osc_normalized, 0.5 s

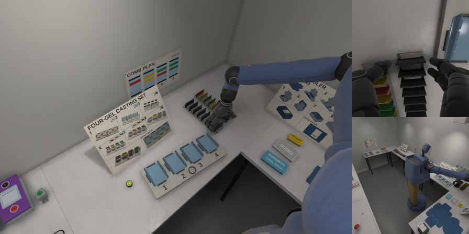R 661 -496 48, 0 0 -100, 3 100 0, 93, tips 0 -59 176, 15 57 178, -15 57 178. Base. Camera 196 169 1001, 51 -38 -77, -55 -83 5

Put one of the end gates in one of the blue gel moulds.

[-0.003, -0.002, 0.001, 0.000, 0.000, 0.000, 0.02, 0.000, 0.083, 0.000, 0.000, -0.078, 0.000, 0.000, 0.000, 0.000, 0.000, 0.000, 0.000]
